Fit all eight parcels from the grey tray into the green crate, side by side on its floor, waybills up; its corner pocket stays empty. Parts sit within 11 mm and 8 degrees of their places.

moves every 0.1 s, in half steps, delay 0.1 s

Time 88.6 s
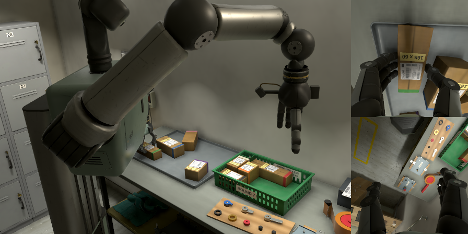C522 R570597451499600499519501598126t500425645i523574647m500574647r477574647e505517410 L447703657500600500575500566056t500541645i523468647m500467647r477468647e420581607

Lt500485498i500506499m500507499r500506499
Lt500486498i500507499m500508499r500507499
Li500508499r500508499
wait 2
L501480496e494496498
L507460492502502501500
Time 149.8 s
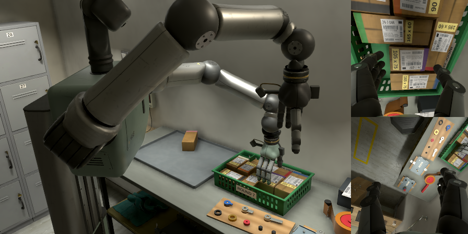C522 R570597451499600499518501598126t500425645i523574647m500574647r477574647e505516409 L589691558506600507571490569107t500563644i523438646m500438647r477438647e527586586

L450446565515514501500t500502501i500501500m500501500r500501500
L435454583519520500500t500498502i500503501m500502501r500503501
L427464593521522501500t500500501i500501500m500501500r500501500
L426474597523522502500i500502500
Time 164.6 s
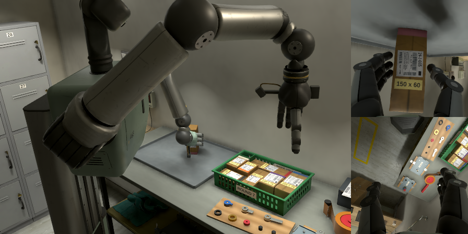C522 R570597451499600499518501598126t500425645i523574647m500574647r477574647e505517409 L509696655518550585402500520076t500549645i523456647m500456647r477456647e477580616

Lt500496500i500505500m500505500r500505500
Lt500496500i500505500m500505500r500505500
Lt500495500i500505500m500505500r500505500
Lt500495500i500505500m500505500r500505500
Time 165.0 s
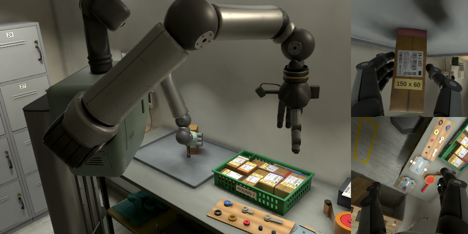C522 R570597451499600499519501598126t500425645i523574647m500574647r477574647e505517410 L509696655518550585402500520066t500545645i523462647m500461647r477462647e477580616

Lt500495500i500505500m500505500r500505500
Lt500495500i500505500m500505500r500505500
Lt500495500i500505500m500505500r500505500
Lt500499500i500501500m500501500r500501500
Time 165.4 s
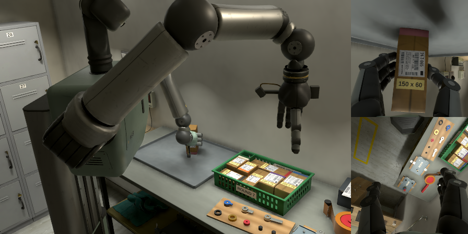C522 R570597451499600499519501598126t500425645i523574647m500574647r477574647e505517410 L509696655518550585402500520056t500541645i523467647m500467647r477467647e476580617

Lt500494499i500502499m500502499r500502499
Lt500489499i500504499m500504499r500505499
Lt500485498i500507499m500507499r500507499
Li500507499m500507499r500507499
Lt500486498i500508499m500508499r500509499
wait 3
L496498499e514502496
Le516502497
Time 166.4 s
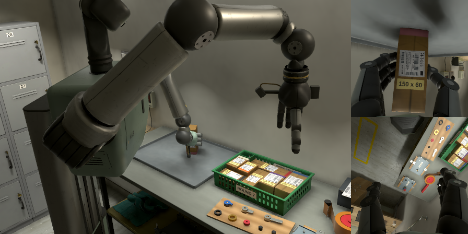C522 R570597451499600499519501598126t500425645i523574647m500574647r477574647e505517410 L509696655518550585402500520053t500538645i523468647m500468647r477468647e476580616

hold
hold
hold
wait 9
Re504502506 L499488497493498502500e509482499
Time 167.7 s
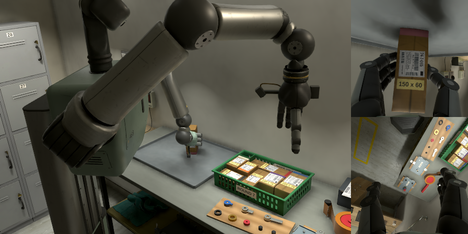C522 R570597451499600499519501598126t500425645i523574647m500574647r477574647e505516409 L509696655518550585402500520052t500538645i523468647m500468647r477468647e478580616

L501478498482494504500e506460500
L503470497464488506500
L515460495446484509500
L524456493431480510500
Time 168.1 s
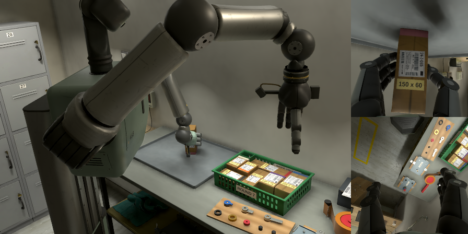C522 R570597450499600499519501598126t500425645i523574647m500574647r477574647e505517410 L507696655515553583402501518052t500538645i523468647m500468647r477468647e477579617

L534454493420478510500
L536458487419480508500
L531470485428480505500
L513484492444482502500
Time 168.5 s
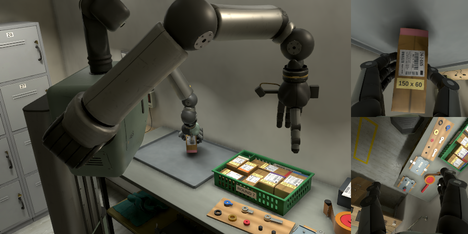C522 R570597451499600499518501598126t500425645i523574647m500574647r477574647e505517410 L510692654503584554400500504053t500538645i523469647m500468647r477468647e475561616

L505496498450484497500
L504502501451484495500
L504508499451484495500
L505512498450484493500
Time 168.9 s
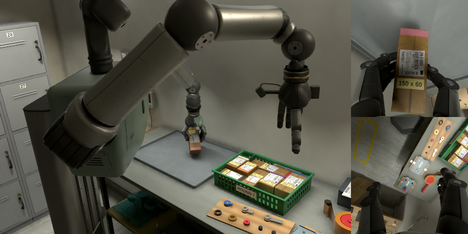C522 R570597451499600499519501598126t500425645i523574647m500574647r477574647e505517409 L512691653498598517400500491053t500538645i523469647m500468647r477468647e474559616

L505516498450484491500
L503520497453484490500
L501524496453484490500
L501526496457486489500
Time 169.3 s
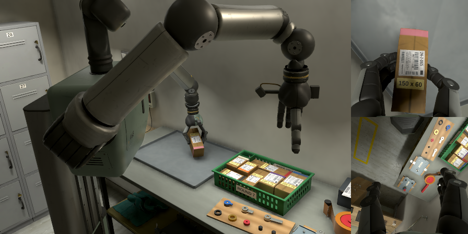C522 R570597451499600499519501598126t500425645i523574647m500574647r477574647e505517409 L514696652505598480402500479053t500538645i523469647m500468647r477468647e477571617

L501526496463488489500
L499520496474492491500
L491514495485496495500
L492508497494498498500
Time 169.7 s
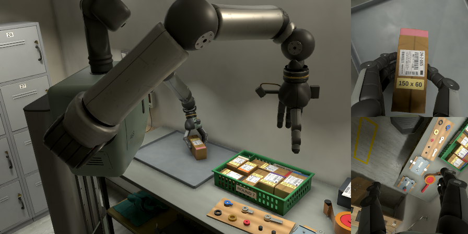C522 R570597451499600499519501598126t500425645i523574647m500574647r477574647e505517409 L516702651514588455405500470052t500538645i523469647m500468647r477468647e480590615

L495504496498498499500
hold
hold
hold
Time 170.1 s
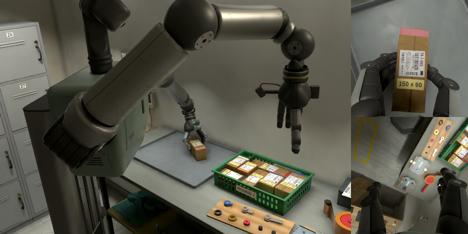C522 R570597451499600499518501598126t500425645i523574647m500574647r477574647e505517409 L515704651516587452405500469052t500538645i523469647m500468647r477468647e480595613

L494500498t500490498i500505499m500506499r500506499
L494502498t500496500i500502500m500502500r500502500
Lt500501500i500499500m500499500r500499500
hold
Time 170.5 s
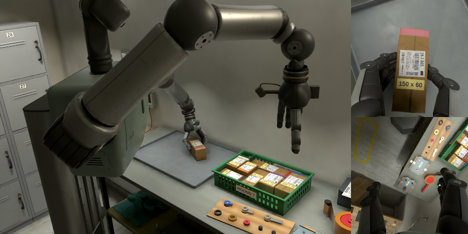C522 R570597450499600499519501598126t500425645i523574647m500574647r477574647e505517409 L515704651516587452405500469054t500539645i523468647m500468647r477468647e479596613

Li500499500m500499500r500499500
Lt500501500i500499500m500499500r500499500
L495498496t500503500i500497500m500497500r500497500
L495496496t500507500i500491500m500491500r500491500
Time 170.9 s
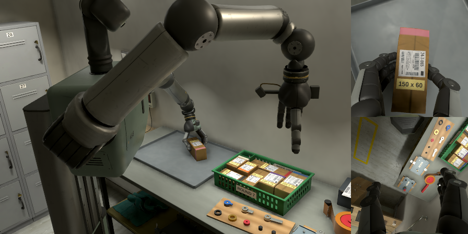C522 R570597451499600499519501598126t500425645i523574647m500574647r477574647e505517410 L515704651516587452405500469057t500541645i523467647m500466647r477466647e480596613

L497488497t500510500i500488500m500488500r500488500
L498480495t500511500i500487500m500487500r500487500
L497478497t500511500i500487500m500488500r500488500
L497478497501502498500t500511500i500488500m500488500r500489500
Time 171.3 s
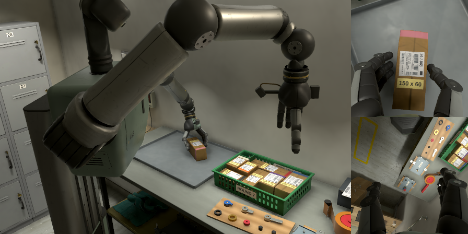C522 R570597451499600499518501598126t500425645i523574647m500574647r477574647e505517409 L515702651515587453405500469079t500551645i523454647m500454647r477454647e479593614

L497474497503506497500t500513500i500488500m500488499r500489499
L494470498508512496500t500512500i500488500m500488499r500488499
L493468495508516494500t500513499i500488499m500488499r500488499
L493468495509518493500t500512500i500489500m500488500r500489500
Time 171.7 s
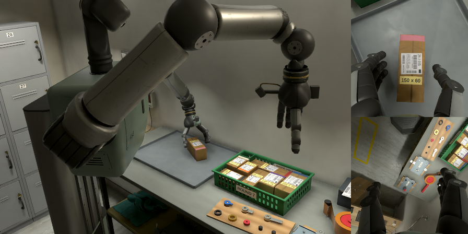C522 R570597451499600499519501598126t500425645i523574647m500574647r477574647e505517409 L515697651514588455403503475106t500564645i523440647m500440647r477440647e479586615

L495474496512520491500t500510500i500489500m500493501r500488500
L495480496512522491500t500510497i500489498m500489498r500489498
L496486494512524491500t500512494i500489496m500489496r500489496
L495488496512526491500t500514492i500489494m500487494r500489494
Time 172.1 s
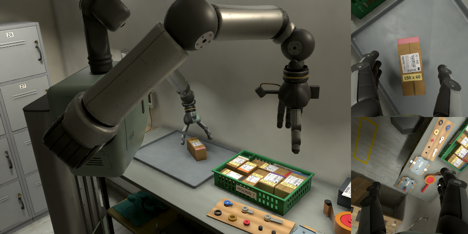C522 R570597451499600499519501598126t500425645i523574647m500574647r477574647e505517409 L515692651513591460401510491126t500576644i523426646m500427646r477426646e479576616

L495488496513528492500t500515491i500488493m500488493r500488493
L497490497513528492500t500515490i500488492m500488492r500488492
L497490497513526494500t500512490i500488492m500488492r500489492
L496492494511526493500t500508493
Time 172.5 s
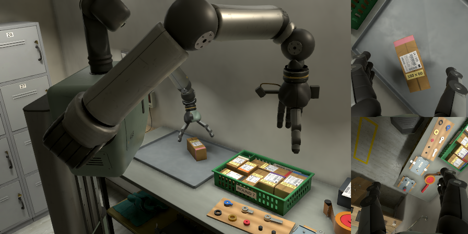C522 R570597451499600499518501598126t500425645i523574647m500574647r477574647e505517409 L514691650511593466402516513126t500591635i523412638m500413638r477412638e479569616

L497492497511528493500t500503497
L497494497513528494500t500501500r500498499
L497492497513526494500
L498494495510526495500t500499501
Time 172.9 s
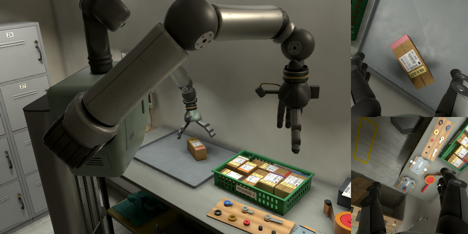C522 R570597451499600499519501598126t500425645i523574647m500574647r477574647e505517409 L514690650509596473408518534126t500596631i523406634m500406634r477407634e480565616

L497494497512528496500
L495494496512528496500
L497494497512528496500
L497494497511528498500
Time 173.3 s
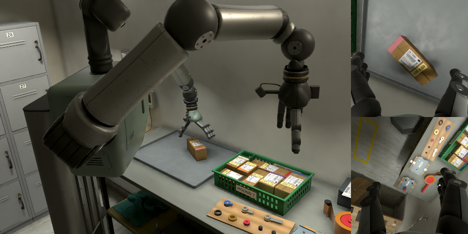C522 R570597451499600499519501598126t500425645i523574647m500574647r477574647e505517409 L514689650507598479418517554126t500595631i523406634m500406634r477406634e482560615

L498496495510528497500
L497496497510528497500
L497498497511528500500
L497498497511528500500
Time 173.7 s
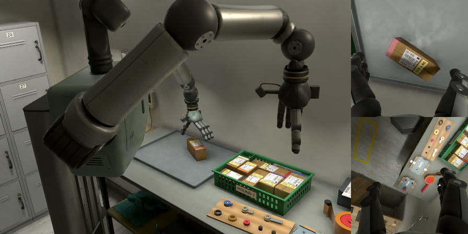C522 R570597451499600499519501598126t500425645i523574647m500574647r477574647e505517409 L514689650504599486432513572126t500595631i523406634m500406634r477406634e484557613

L498498495511528500500
L497498497511528500500
L495500496508526501500
L497500497508524501500
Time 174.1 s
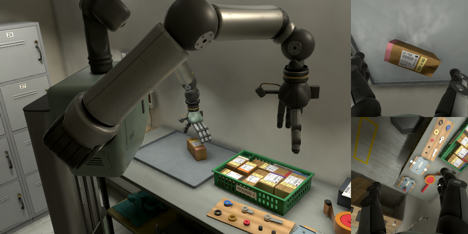C522 R570597451499600499518501598126t500425645i523574647m500574647r477574647e505517409 L514689649502600493449507585126t500595631i523406634m500406634r477406634e486555612

L497502497508524501500
L499502497508524501500
L497504497506518500500
L497504497504510499500
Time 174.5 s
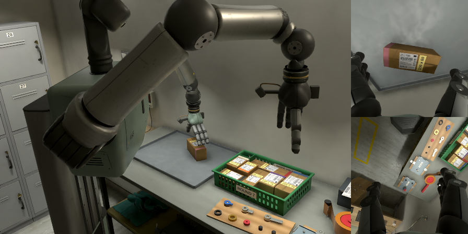C522 R570597451499600499519501598126t500425645i523574647m500574647r477574647e505517409 L514690649500600499465501594126t500595631i523406634m500406634r477406634e488554611

L497506497502508501500
L496506499502508501500
hold
hold
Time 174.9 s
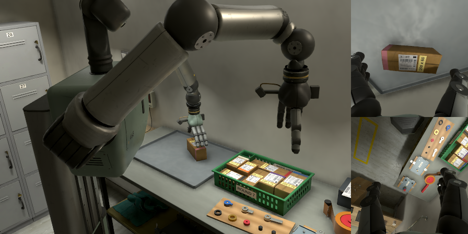C522 R570597451499600499518501598126t500425645i523574647m500574647r477574647e505517409 L514692649500600500471500596126t500595631i523406634m500406634r477406634e489555611

hold
L496508499t500497503i500503502m500503502r500504502
L495520502500498500500t500495504i500505503m500505503r500505503
L495528502t500495504r500505504
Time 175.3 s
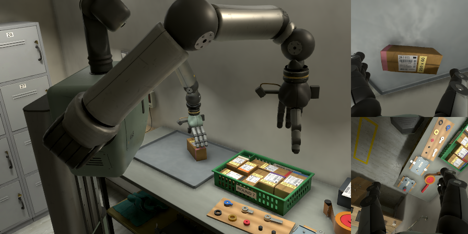C522 R570597450499600499519501598126t500425645i523574647m500574647r477574647e505517409 L513693649500600500470500596126t500594632i523407634m500407635r477408635e489555612

L496528501t500494505m500504503r500504504
L498520499501500498500t500495504i500505504m500505504r500504504
L497510497t500494504r500506504
L497502497t500492505i500505504m500505504r500508505
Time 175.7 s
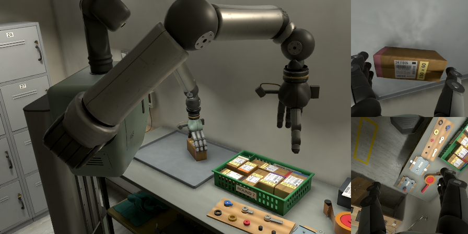C522 R570597451499600499518501598126t500425645i523574647m500574647r477574647e505517409 L513699650500600500470500595126t500589637i523412638m500413638r477413639e487561613

Li500506504m500506504r500508505
Lt500495504i500506504m500506504r500507504
Lt500500499i500506504m500507504r500502501
Lt500497501i500502501m500502501r500504502
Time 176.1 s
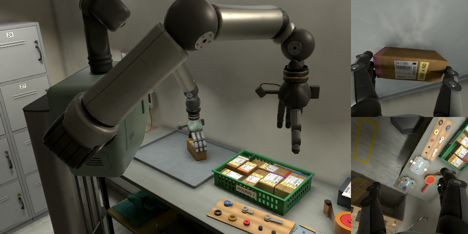C522 R570597450499600499519501598126t500425645i523574647m500574647r477574647e505517409 L513699650500600500470500595126t500585640i523418642m500418642r477418643e487562613

Lt500492504i500502501m500503501r500505502
Lt500488506i500504501m500504501r500507503
Lt500486507i500506502m500507503r500509504
L499496497
